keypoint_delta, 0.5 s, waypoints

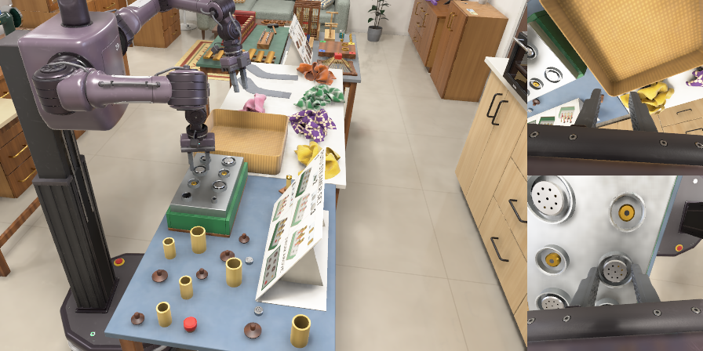R -197 807 1178, 0 100 0, -99 0 -12, 42. L -67 631 1450, 20 96 -17, 65 0 76, 36. Base. Camera 937, 2 58 81, 100 -3 0

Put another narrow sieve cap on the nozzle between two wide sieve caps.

R506475490493500501506500498 L500500500
